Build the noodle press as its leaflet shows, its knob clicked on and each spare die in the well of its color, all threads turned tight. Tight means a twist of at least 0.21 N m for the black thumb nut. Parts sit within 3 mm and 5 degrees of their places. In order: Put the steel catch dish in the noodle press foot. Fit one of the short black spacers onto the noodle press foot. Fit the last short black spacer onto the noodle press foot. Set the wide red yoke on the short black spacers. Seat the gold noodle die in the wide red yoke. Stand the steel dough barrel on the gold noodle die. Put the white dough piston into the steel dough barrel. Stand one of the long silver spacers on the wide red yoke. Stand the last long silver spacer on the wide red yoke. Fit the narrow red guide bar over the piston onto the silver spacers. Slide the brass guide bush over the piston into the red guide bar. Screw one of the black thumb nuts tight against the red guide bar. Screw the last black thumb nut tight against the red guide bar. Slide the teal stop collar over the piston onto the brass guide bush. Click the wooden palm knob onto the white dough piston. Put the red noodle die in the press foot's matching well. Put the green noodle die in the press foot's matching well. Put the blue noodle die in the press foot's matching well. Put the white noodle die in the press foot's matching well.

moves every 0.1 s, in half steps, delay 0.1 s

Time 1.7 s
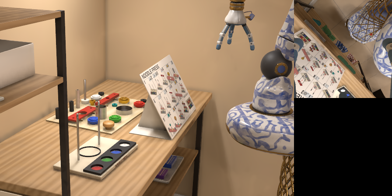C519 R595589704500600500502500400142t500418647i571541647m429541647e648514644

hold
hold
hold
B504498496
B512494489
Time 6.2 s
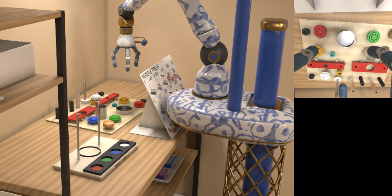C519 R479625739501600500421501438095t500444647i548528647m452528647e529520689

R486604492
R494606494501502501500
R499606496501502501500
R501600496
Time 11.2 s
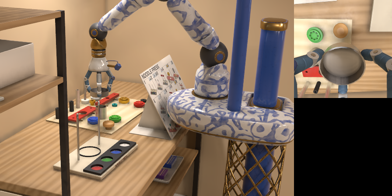C519 R452636684500600500419500442072t500455647i537522646m462522647e517529665

R484468398
R487466398
R490466398e515502459
R491464397e515504459
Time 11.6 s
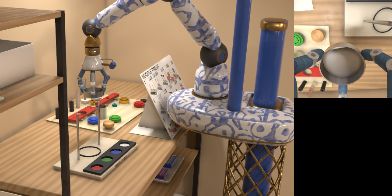C519 R449629661500600500419500442072t500455647i537522646m462522647e520529657

R493460398e515506464
R497458402
R500458405
R503466414
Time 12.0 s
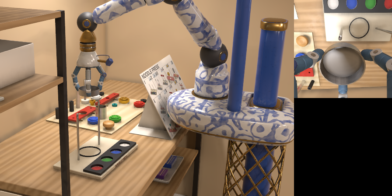C519 R448620639500600500419500442072t500455647i537522646m462522647e523530648

R505492429
R505524446
R505562463
R505588477
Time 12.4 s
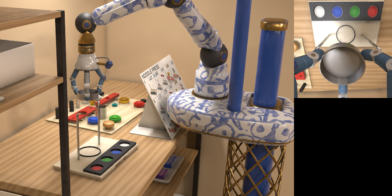C519 R448621624500600500419500441072t500455647i537522646m462522647e524533643

R503602489
R503608494e476540473
R503608497
R503604497
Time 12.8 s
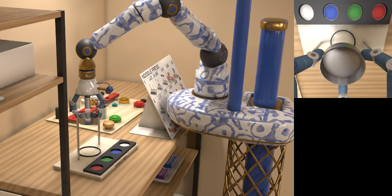C519 R449645621501600500419500441072t500455647i537522646m462522647e519541637

R501590501m514491496
R501576501
R503566500
R500554500
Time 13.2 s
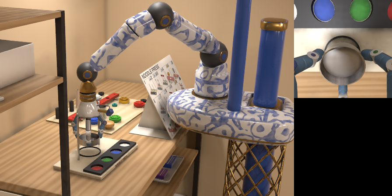C519 R449664621501600500419500441072t500455647i537522646m462522646e512551634

R499528501
R501508501
hold
hold
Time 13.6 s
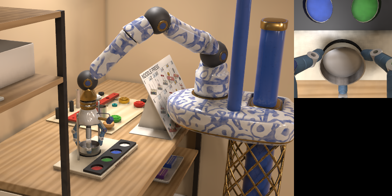C519 R449670621500600500419500441072t500455647i537522646m462522646e510555634

hold
R500502500
R499506501
R499508501
R500508500i485494497m514490497
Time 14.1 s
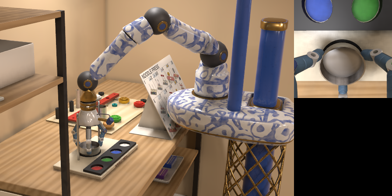C519 R449671621500600500419500441072t500455647i537522646m461522646e510555634

R500508500
R500506500
hold
hold
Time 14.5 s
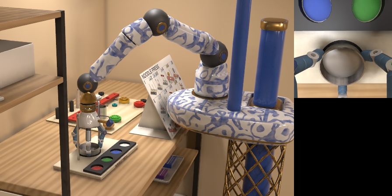C519 R449673621500600500419500441073t500455647i537522646m461522646e509556633

R501502501t500507499i491495498m511494498
Rt500502500i497498500m503498500
Rt500499500i501500500m499500500
R500500500t500499500i501501500m499500500
Rt500498500i502501500m499501500
Rt500498500i502501500m498501500
Rt500494500i507504500m495503500
Rt500492500i509505500m492505500
Ri508504500m494504500
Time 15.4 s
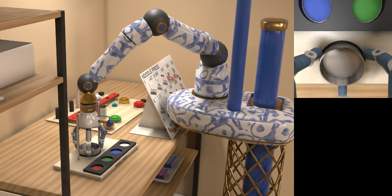C519 R449673621500600500419500441083t500449647i541525647m456524646e509556633

hold
Rt500499500
Ri501500500
R500496500
R500482500
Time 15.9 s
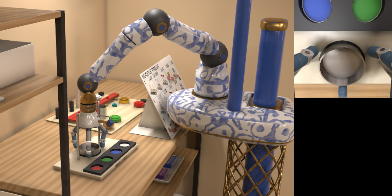C519 R449673621500600500419500441095t500444647i548528647m452527646e509556633

R500464500
R500440500e523468500
R499422501
R499408501
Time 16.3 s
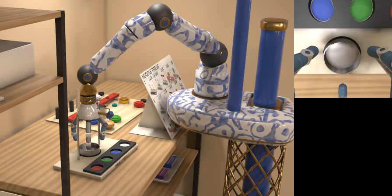C519 R449663621500600499419500441095t500444647i548528647m452527646e512552634

R497400503
R494398506501502501500
R493398507
R489400511500504500500
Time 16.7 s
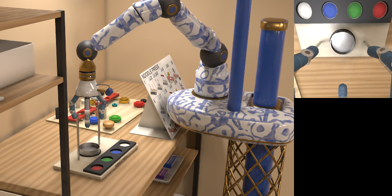C519 R448638622499600500418499442095t500444647i548528647m452527646e520539639

R480402517500506500500t500503500i497498500m503499500
R474416527501508501500t500509500i492495500m508496500
R465436539501510501500t500512500i490494500m511494500e495496514
R457466556501514501500t500511500i490494500m511494500e482508513
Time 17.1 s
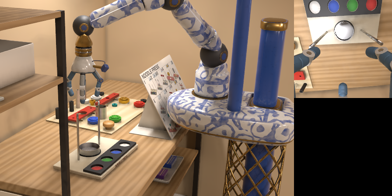C519 R443619628498600500415498447081t500452647i542524647m458524646e521535643

R450494569501516504500t500511500i490494500m510494500
R447512577500518506500t500512500i490494500m510494500
R449524584500518506500t500512500i490494500m510494500
R453532586500518506500t500513500i490494500m510494500
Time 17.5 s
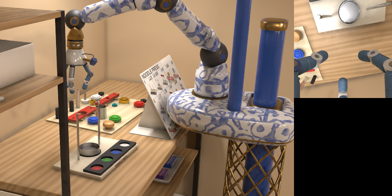C519 R433620643495600501410496458057t500464647i532518647m468518647e516537647

R456536586500518506500t500502500i498499500m502499500
R459538585500518506500t500505498i494496498m506497498
R460540584500518506500t500503500i498499500m502499500
R462542585500518506500t500505500i496498500m504498500
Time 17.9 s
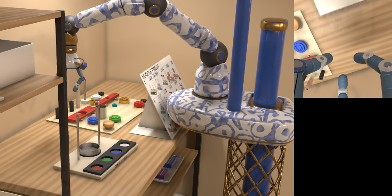C519 R423628662492600502405493471041t500472646i525514646m475514646e507543654

R464542585500518508500i497499501
R466544587499518507500i498499500
R466544587500518506500t500506498i492495497m507496497e465542536
R466546587500518506500t500501500i498499500m501499500e468546536
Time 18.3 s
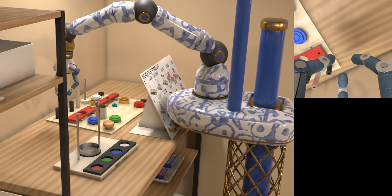C519 R415638681488599502402489484034t500476646i522513646m478513646e499550662

R466546584499518507500t500499501i500500501
R467548585499518507500t500497501
R469550581499516507500
R473550574499514507500
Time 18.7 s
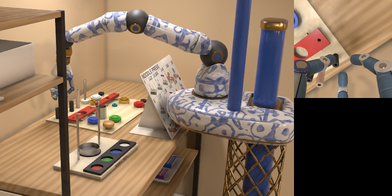C519 R408648700485599504401485498032t500476647i520512647m479512646e492562672

R477548564499514504500
R484540543499510504500
R492530523
R497514509
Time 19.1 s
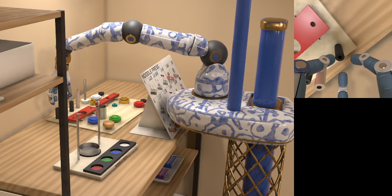C519 R403659712482598504402482506032t500476647i521512647m479512646e488575683

hold
R500500500
hold
R500502500
R501516501500502500500
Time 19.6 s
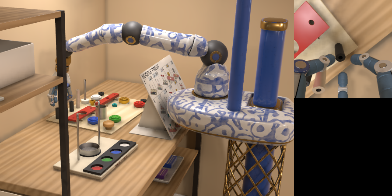C519 R403659713482598504402482506032t500476647i521512647m479512646e488575683

R503530500
R503538500
R503534500t500503500i496498500m502499501
R501520501t500505500i495497500m504498501
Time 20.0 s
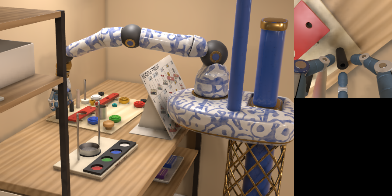C519 R403666713482598504402482507032t500476647i521512647m479512646e487578684

R501510501t500505500m504498500
Rt500505500i495497500m505497500
Rt500505500i495497500m505497500
Rt500505500i495497500m505497500
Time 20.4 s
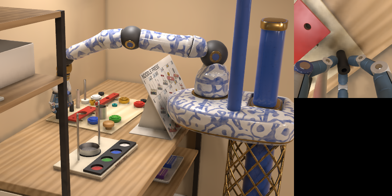C519 R403668713482598504402482507021t500482647i515509647m483510647e487580684

Rt500503500i499499499m505497499
Rt500502499i495497498m504498498
Rt500506496i490494494m508495495
Rt500508495i488493493m510494494
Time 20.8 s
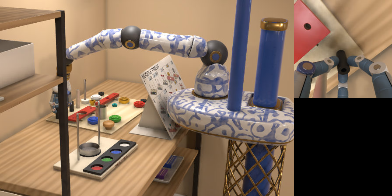C519 R403668713482598504402482507017t500483647i514508647m486508647e487580684

Ri489493494
Rt500508497i490494495
Rm509495496
hold
R500494500
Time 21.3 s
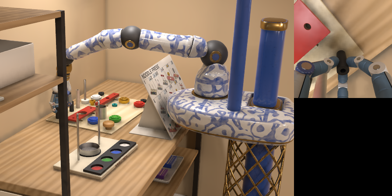C519 R403668713482598504402482507015t500484646i513508647m486508646e487580684

R500482500
R501464499
R504440493
R507422484
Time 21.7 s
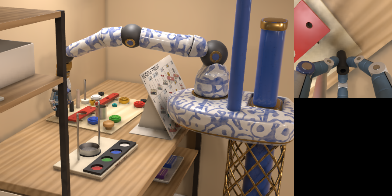C519 R403664713482598504402482507015t500484647i513508647m486508647e487577683

R514416466
R519422446i491493495e523434450
R526432430t500510495i490492494m510494494e527436440
R530444420t500511495i488491493m512493493
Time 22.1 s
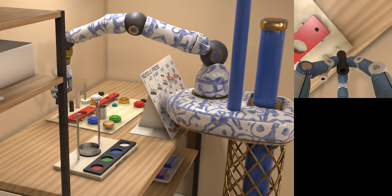C519 R406647705481598504402481507015t500484647i513508647m486508647e491563676

R531454416i487491493m513492493
R530458412t500512494
R530458409
R531458410t500511495i488492493m510493494
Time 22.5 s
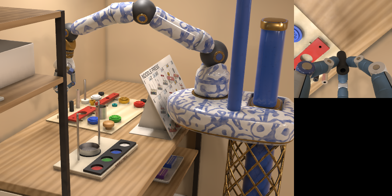C519 R413636687481598504402481507015t500484646i513507647m487507646e499550663

R530458412t500509496i490492494m509494495
R528458413t500508496i491493495m508495496
R528460410
R530462412t500509496e539482457
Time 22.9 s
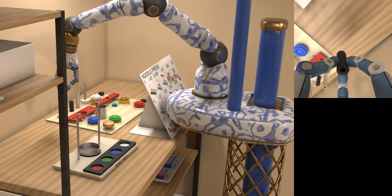C519 R419627667481598504402481507015t500484646i513507647m487507646e508542653

R530462412e538484458
R531464408e538486461
R531468408
R533474409
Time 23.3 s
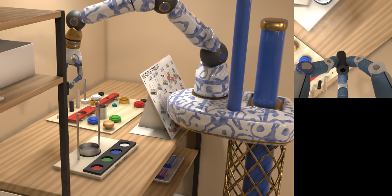C519 R426618647482598504402481507015t500483646i513507647m487507646e517538644

R534478408
R535482406
R537488408
R537496408
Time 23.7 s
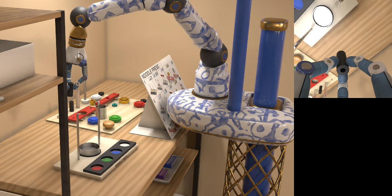C519 R434613623482598504402482507015t500483646i513507647m487507646e525537635

R533510415
R529520427m507494496
R519526454
R511526477
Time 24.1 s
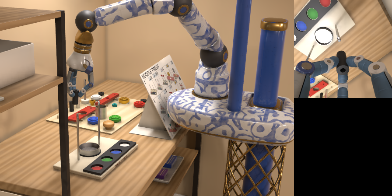C519 R441616606482598504402482507015t500483646i513507647m486507646e528540629

R506516491
R501504499
hold
Ri492492495
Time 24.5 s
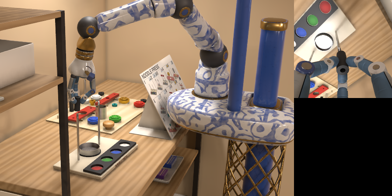C519 R442619604482598504402482507015t500483646i513507647m486507646e528540628

R499500501
R497502503497500492500
R496506501496500485500
R496508501497500489500
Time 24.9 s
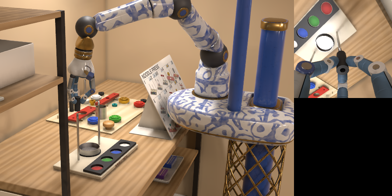C519 R442619604486599502401486508015t500483647i513507647m486507646e527541629

R499508501
R501508501
R500510500e503506491
R500510500
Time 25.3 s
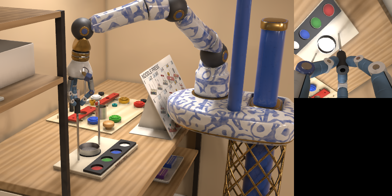C519 R442621604490599502401489508015t500483647i513507647m486507646e524543629

R501508499
R500508503
R499508501
hold
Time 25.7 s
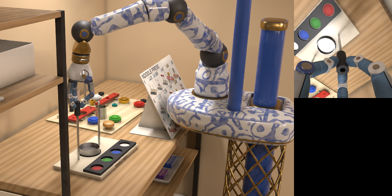C519 R442623604489599501401489508015t500483647i513507647m486507646e524544628

hold
R501502501
R501518501t500508496i493494496m504496498
R500538500t500507497i495495497m503497499
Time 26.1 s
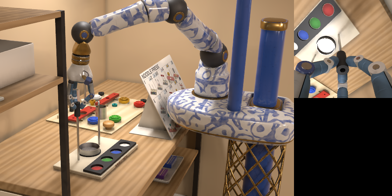C519 R442624604489599501401489508015t500483647i513507647m486507646e524544628

R500550500t500506498i496496498m502498499
R501554499501500501500t500505498i496497498
R503548500502500513500
R504540501500500523500i496497498m503498499
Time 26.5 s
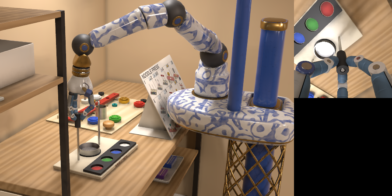C519 R441636604488599502401488508016t500483647i513507647m485507647e522547626

R506534500500498528500
R506536500502498530500
R506536500500500531500
R504534501500500531500
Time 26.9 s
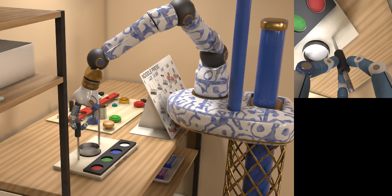C519 R442645604465594503407465507017t500484646i514508647m485508647e532545621

R503536500502500530500
R503538500502500530500
R501542501502500521500
R499546501
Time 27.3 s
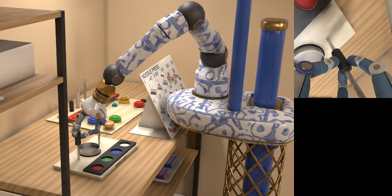C519 R443653604447585504415447506017t500485646i515509648m485508647e538549614

R497552500500500503500
R497550500
R497544500t500503499i493495496m504499498
R497538500
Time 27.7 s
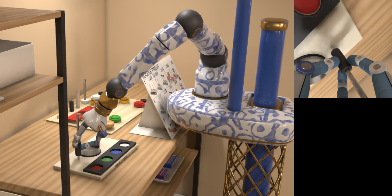C519 R443662604447584504416446506017t500485646i516508648m485507647e536554612

R497526500
R497518500
hold
Rt500501500
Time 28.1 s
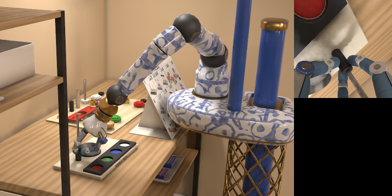C519 R443667604446584504416446506017t500486645i516509648m486508647e534558611

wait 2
R500500500
hold
R497502500t500501501i492495496m504499498
hold
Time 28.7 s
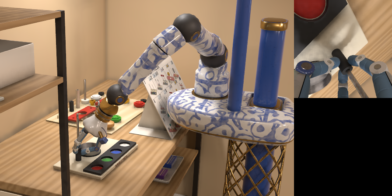C519 R443667604446584504416446506017t500485645i516509648m486508647e534557611

R500500500
hold
hold
hold
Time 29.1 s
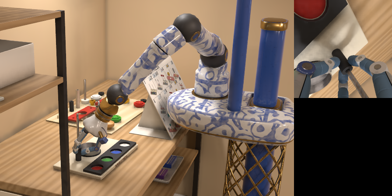C519 R443667604446584504416446506017t500485646i516509648m486509647e534557611

Ri494496497m503499499
R497504500t500501500i498499499m501500500
R494506500t500499500i501500500m499500500
R496506499t500498500i501500500m499501500
Rt500497501i502500500m498501500
